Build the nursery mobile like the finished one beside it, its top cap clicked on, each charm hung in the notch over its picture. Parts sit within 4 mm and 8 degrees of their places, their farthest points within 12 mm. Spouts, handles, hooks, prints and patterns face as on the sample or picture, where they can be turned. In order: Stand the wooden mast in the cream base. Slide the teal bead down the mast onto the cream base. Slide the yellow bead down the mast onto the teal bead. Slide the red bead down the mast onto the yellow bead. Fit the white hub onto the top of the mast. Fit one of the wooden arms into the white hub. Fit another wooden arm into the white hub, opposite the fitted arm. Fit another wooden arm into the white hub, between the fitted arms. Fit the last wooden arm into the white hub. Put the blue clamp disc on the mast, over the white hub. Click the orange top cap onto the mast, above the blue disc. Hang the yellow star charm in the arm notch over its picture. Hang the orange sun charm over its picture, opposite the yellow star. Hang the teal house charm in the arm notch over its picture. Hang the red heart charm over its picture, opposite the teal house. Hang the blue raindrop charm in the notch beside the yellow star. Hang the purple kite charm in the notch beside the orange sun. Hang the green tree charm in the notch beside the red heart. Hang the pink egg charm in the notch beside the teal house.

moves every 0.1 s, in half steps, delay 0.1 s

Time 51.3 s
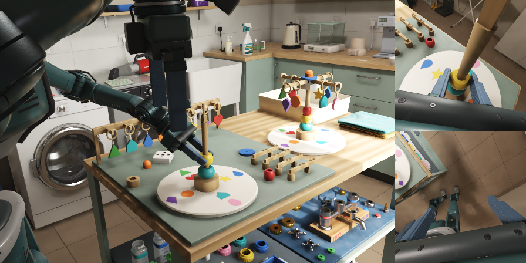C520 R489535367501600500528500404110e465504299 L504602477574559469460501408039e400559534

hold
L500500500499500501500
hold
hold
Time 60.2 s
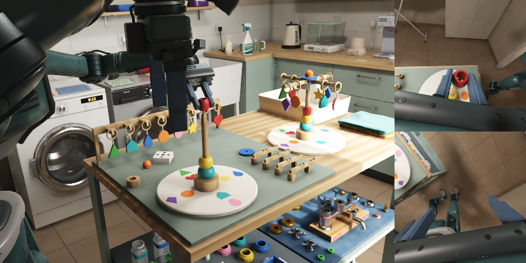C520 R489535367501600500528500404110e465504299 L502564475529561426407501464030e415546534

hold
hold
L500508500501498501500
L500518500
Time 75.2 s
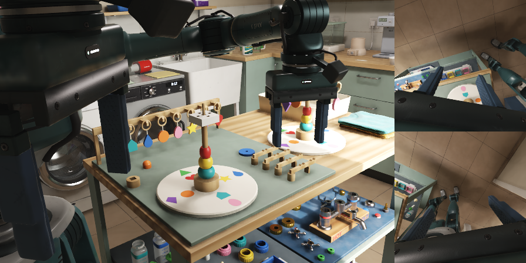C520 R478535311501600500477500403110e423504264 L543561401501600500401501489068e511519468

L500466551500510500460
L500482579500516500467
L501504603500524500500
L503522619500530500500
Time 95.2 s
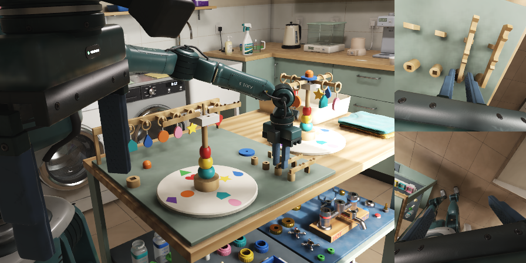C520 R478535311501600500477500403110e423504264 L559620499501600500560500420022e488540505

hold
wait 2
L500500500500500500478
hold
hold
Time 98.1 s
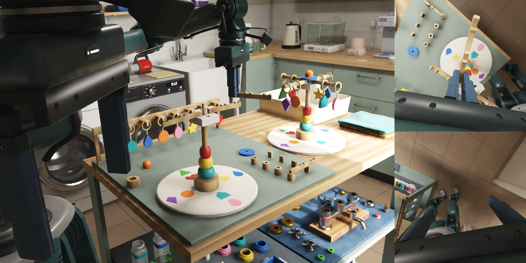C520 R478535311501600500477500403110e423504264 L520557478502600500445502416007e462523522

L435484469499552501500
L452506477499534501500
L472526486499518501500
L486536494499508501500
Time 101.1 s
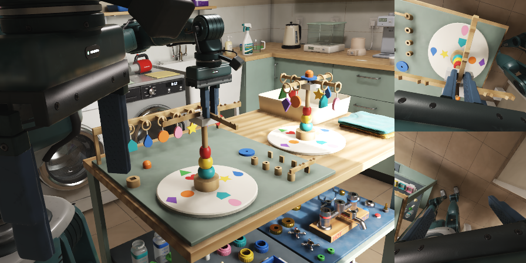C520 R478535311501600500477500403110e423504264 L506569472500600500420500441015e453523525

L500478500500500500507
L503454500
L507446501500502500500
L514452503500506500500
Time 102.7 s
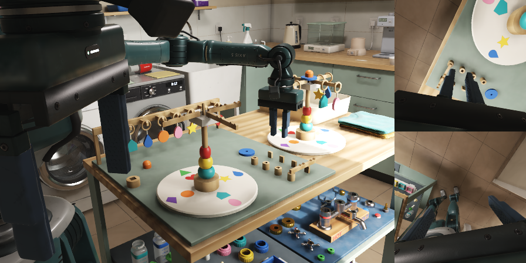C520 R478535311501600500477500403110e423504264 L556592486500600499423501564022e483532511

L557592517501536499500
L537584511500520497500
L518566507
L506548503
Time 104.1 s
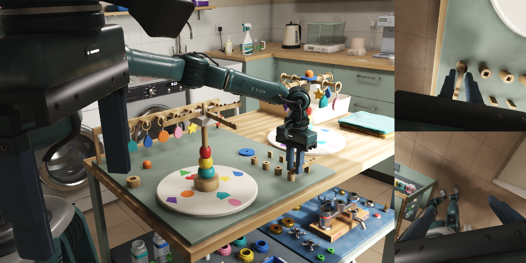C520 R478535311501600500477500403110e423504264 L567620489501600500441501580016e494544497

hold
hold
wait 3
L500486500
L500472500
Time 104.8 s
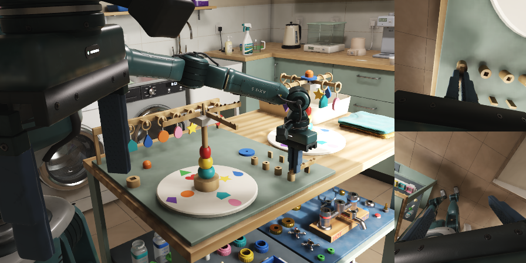C520 R478535311501600500477500403110e423504264 L567620489501600500441501580007e494544497

L500464500
L500460500
L496446501
L489428500500496500500
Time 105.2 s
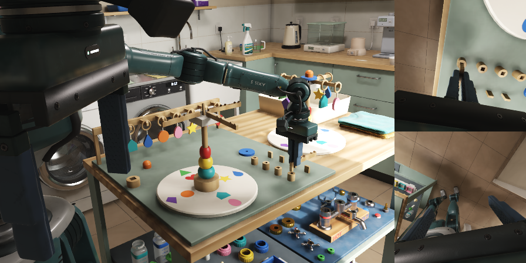C520 R478535311501600500477500403110e423504264 L567612490501600500441501580007e493541499

L473408499500484500500
L459394496500470500500
L445392496500456500500
L434394493499446501500
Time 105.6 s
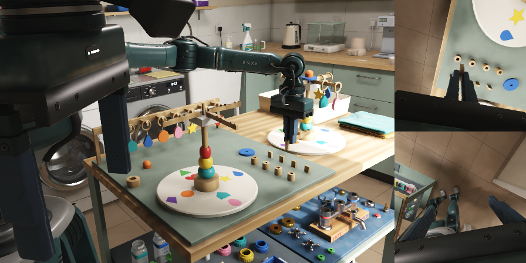C520 R478535311501600500477500403110e423504264 L561593489502600500431501573007e487534507

L424402492499436501500
L415408489501430501500
L405416487501426501500
L401424486499422501500
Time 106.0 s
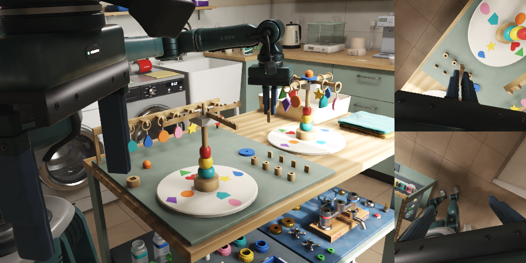C520 R478535311501600500477500403110e423504264 L545571488502600501406501535007e475527516

L394434487500422503500
L390442489501424501500
L384454489503428503500
L383466490501434504500
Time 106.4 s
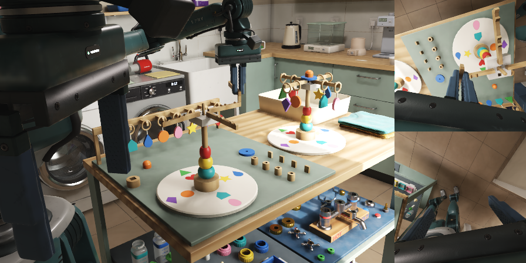C520 R478535311501600500477500403110e423504264 L522557485502600503402502478007e461523523

L400490493501450504500
L422510496500466503500e439502513
L452528497500482503500
L476536499499494501500
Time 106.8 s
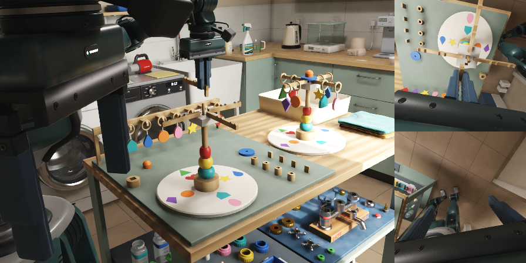C520 R478535311501600500477500403110e423504264 L499555484499600504419501442007e443522527

L490526499
L497508500
hold
hold
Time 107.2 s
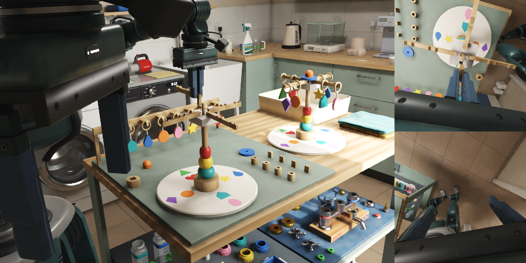C520 R478535311501600500477500403110e423504264 L497559483498600504419501441007e441522527

L501512501
L500522503
L499522501
L500518500
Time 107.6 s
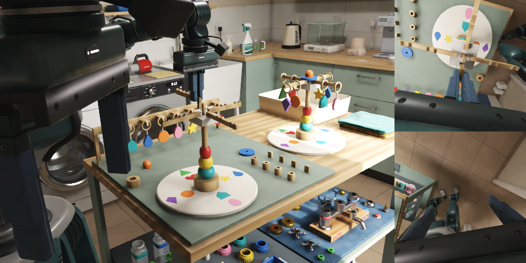C520 R478535311501600500477500403110e423504264 L497562484498600504419500441007e440522527

L500516500
L500516500
hold
hold
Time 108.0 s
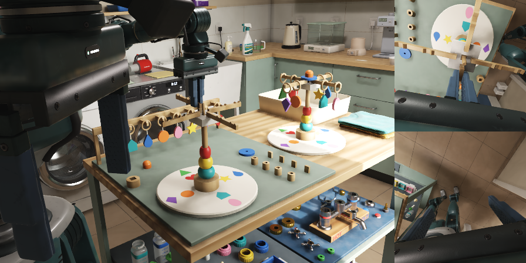C520 R478535311501600500477500403110e423504264 L497565484498600504419500441007e439521527

L500500500
hold
L500502500
L500508500499500499500
L499514501496500496500
L499516501496500496500
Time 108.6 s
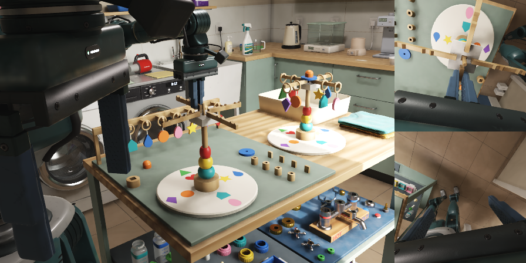C520 R478535311501600500477500403110e423504264 L497567484499600503419501441007e439521527

L499516499497500497500
L499510499
hold
hold
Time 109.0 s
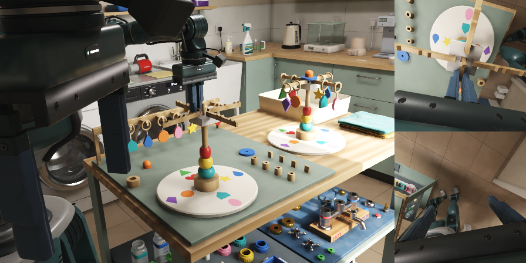C520 R478535311501600500477500403110e423504264 L497569484501600501419501441007e436521527

hold
hold
L500502503
hold
hold
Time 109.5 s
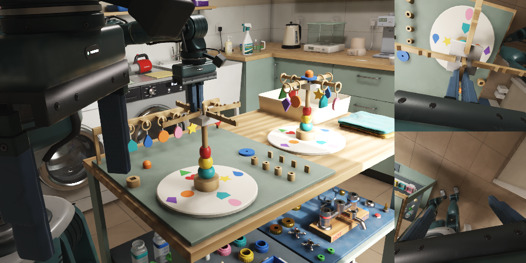C520 R478535311501600500477500403110e423504264 L497569484501600501419501441007e435521527

hold
L500502500500500500510
L500502500500500500508
hold
hold
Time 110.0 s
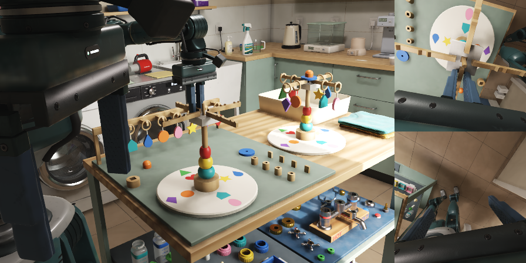C520 R478535311501600500477500403110e423504264 L497569484501600501419501441015e435521527

hold
hold
L500476500500500500540
L501454501500500500540
L503450506500498500540
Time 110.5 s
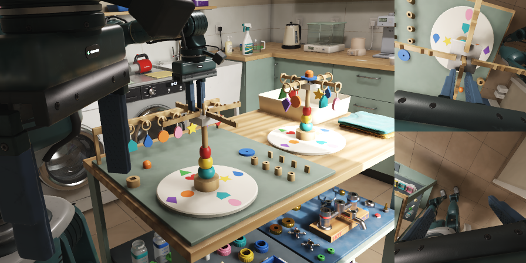C520 R478535311501600500477500403110e423504264 L497566484501600501419501441024e436521527

L510456513500496500540
L525476534499492499535
L538498555497486497500
L550524575494476497500e493504501
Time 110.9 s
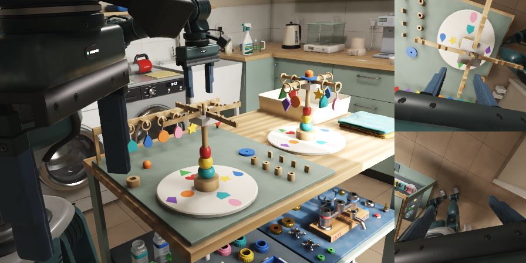C520 R478535311501600500477500403110e423504264 L501559489502600500422501437060e437521527

L558544586493468493500e494504500
L561556589494464492500
L559564588494464492500
L559570585496464490500
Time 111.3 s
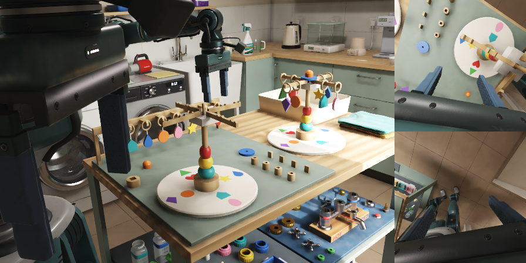C520 R478535311501600500477500403110e423504264 L515570510507600495442500419072e437521527

L559576582496464490500
L558582578497464492500
L557586574499464490500
L554592568499466490500
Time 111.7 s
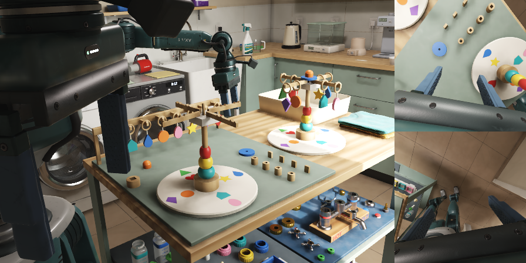C520 R478535311501600500477500403110e423504264 L527588527515599495466500406072e445522526

L551596562499470490500
L545598551500476492500
L535596538500484494500
L523578523500490497500
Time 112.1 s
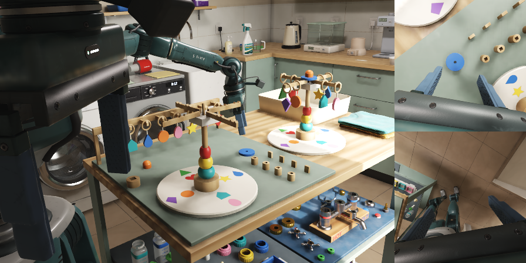C520 R478535311501600500477500403110e423504264 L537608538520598496483499401072e458526524

L510556510
L504530501
L501510499501500499500
hold
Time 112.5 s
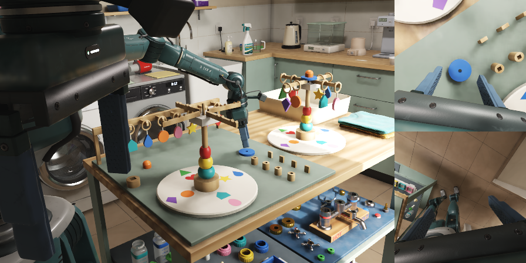C520 R478535311501600500477500403110e423504264 L538616540521598497485500401072e463529522

L500500500
L500504500
L500520500
L500536500499502499500
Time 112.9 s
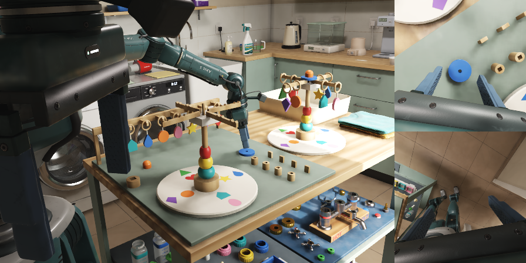C520 R478535311501600500477500403110e423504264 L538618540521598497485500401072e463529522

L500540500
L500536500
L500522500
hold
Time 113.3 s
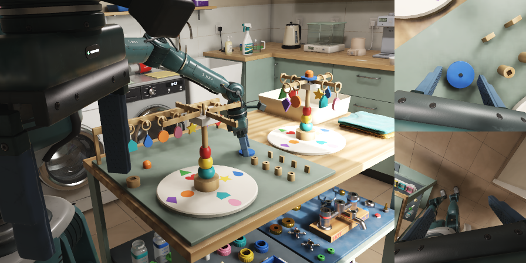C520 R478535311501600500477500403110e423504264 L538625540521598496485499401072e466532521

hold
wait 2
L500500500500500500460
L500500500500500500460
L500500500500500500460
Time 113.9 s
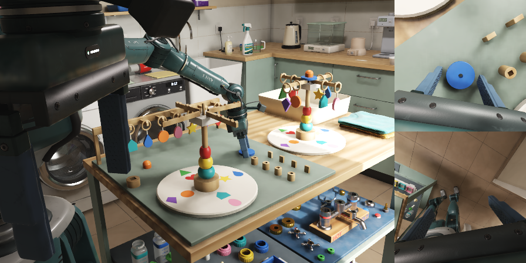C520 R478535311501600500477500403110e423504264 L538625540522598496485500401064e466532520

L500500500500500500460
L500500500500500500490
L500500500500500500490
L500500500500500500490
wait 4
L500478500
L500454500
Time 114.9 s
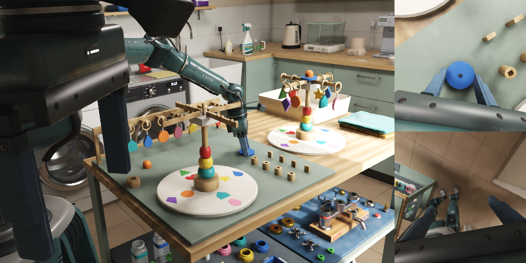C520 R478535311501600500477500403110e423504264 L538625540521598496484500401053e465531521

L499438499
L496428493
L484416479500504500500
L472404463499508501500
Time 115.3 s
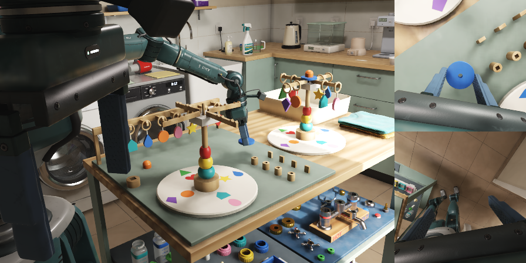C520 R478535311501600500477500403110e423504264 L538610538522598496484500401053e457526524

L462402451499510501500e429480517
L456406442500514500500e429490514
L453410436500518500500
L450414434499520501500
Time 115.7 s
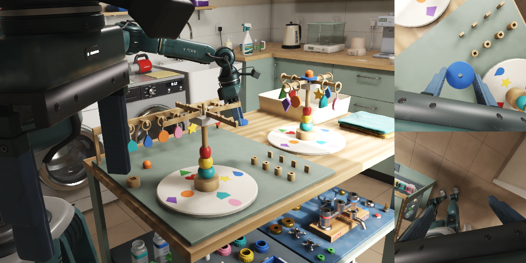C520 R478535311501600500477500403110e423504264 L529589528522597495475501403053e441522527

L448418431499520501500
L446418426499520501500
L445420425499522501500e462502499
L443422426497522503500
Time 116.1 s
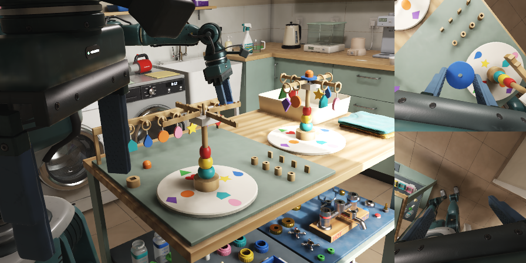C520 R478535311501600500477500403110e423504264 L517571513521598493461501408053e430521527

L443424424497522503500
L442430422499524501500
L442436422499524501500
L443448424499520501500e497510500
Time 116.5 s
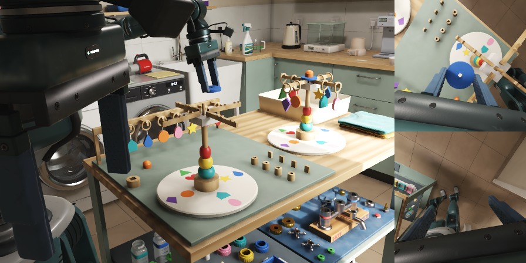C520 R478535311501600500477500403110e423504264 L506556499520598490448502414053e426521526

L453472436499516501500
L466496452497512503500
L479516470
L489528483
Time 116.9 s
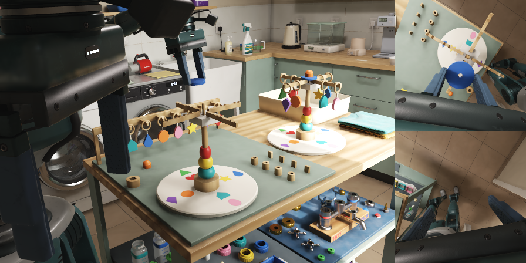C520 R478535311501600500477500403110e423504264 L495550484518598488438501421053e424522526

L496520493500502500500
hold
hold
L500500500
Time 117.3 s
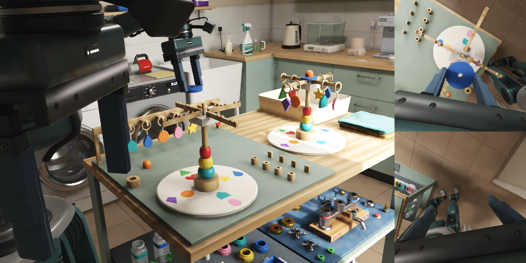C520 R478535311501600500477500403110e423504264 L494554483517598487437501422053e423522526

hold
L507504493
L518510484
L527514479499500499500
L530518479
L523520483
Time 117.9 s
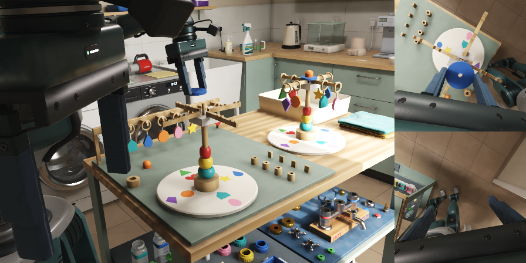C520 R478535311501600500477500403110e423504264 L499556480518598487437501422053e429521527

L514518489
L506516494
L503512497
L500512500
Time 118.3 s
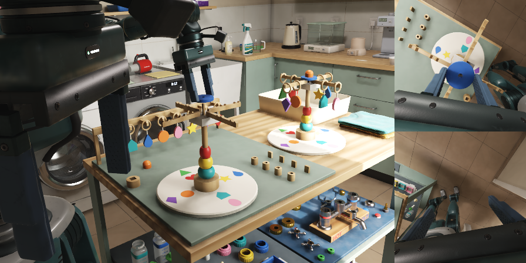C520 R478535311501600500477500403110e423504264 L501560478518597487437501422053e431521527

L500514500
L500512500
hold
L500500500499500501500
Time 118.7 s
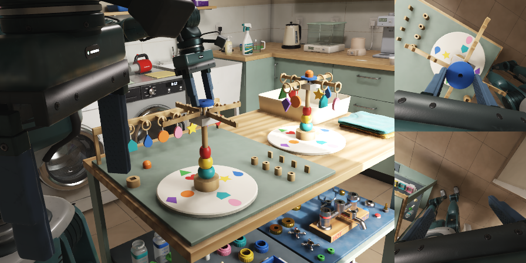C520 R478535311501600500477500403110e423504264 L502562478518597487437501422053e431521527

hold
L500500500
L500504500
L500510500
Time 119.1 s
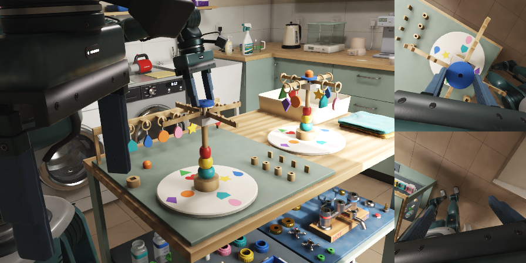C520 R478535311501600500477500403110e423504264 L502562478517597486437500422053e431521527

L499516499
L499518499
L500512500
hold
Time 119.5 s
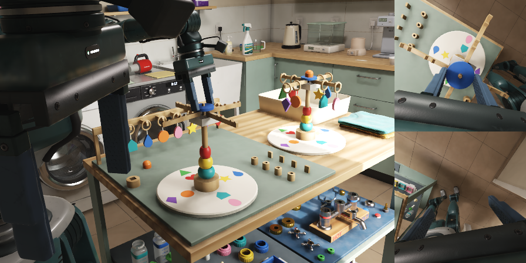C520 R478535311501600500477500403110e423504264 L501565477517598486437500422053e430520527

hold
L500500500501500499512
hold
L500502500500500500500
